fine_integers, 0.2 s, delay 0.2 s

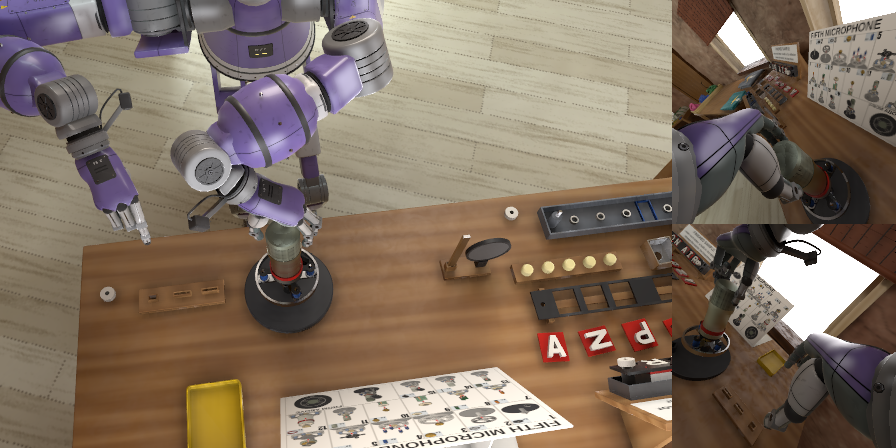R 467 -251 242, 21 7 -98, 92 32 22, 51, tips 15 2 124, 15 91 126, 6 44 74, -10 41 66. L 540 -12 254, 0 0 -100, -21 -98 0, 64, tips 15 -7 124, 24 -86 126, 6 -86 125, -10 -41 66. Base. Camera 988 -22 1147, -45 10 -89, 17 99 3
46688,-25106,24233,17384,24440,2683,5062,1475,191,12444,1503,9129,12555,623,4377,7374,-986,4052,6575,53988,-1184,25445,-31217,3240,31,6393,1503,-721,12445,2396,-8618,12571,602,-8610,12528,-1029,-4061,6625,0,0,0

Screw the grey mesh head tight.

46695,-25112,24230,17384,24441,2683,5078,1463,195,12445,1510,9174,12548,625,4378,7384,-992,4097,6548,54139,-1174,25437,-31204,3379,37,4993,1512,-1461,12447,2394,-7828,12571,599,-7743,12532,-1011,-4041,6581,25,-1,0
